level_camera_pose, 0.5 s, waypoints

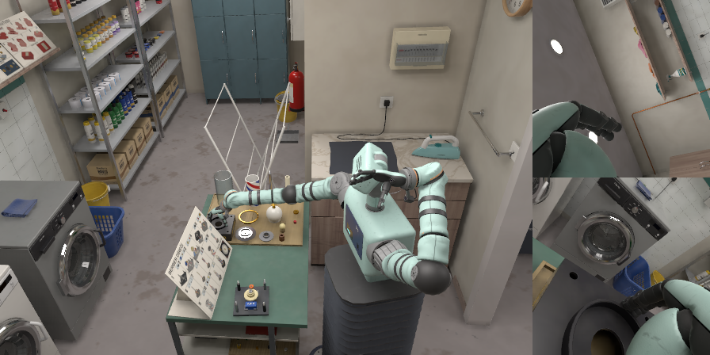R -329 1409 1642, -3 100 1, -90 -3 43, 81, tips 13 -11 103, 18 88 105, 3 88 105. L 237 710 922, -71 21 -67, 68 44 -58, 81, tips 13 10 103, 18 -89 104, 3 -90 105. Base. Camera 2340, -3 57 82, 100 6 0
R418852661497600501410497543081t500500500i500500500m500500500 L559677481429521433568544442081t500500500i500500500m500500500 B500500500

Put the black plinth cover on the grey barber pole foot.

R418826661497600501403496524071t501523504i499488503m500491501
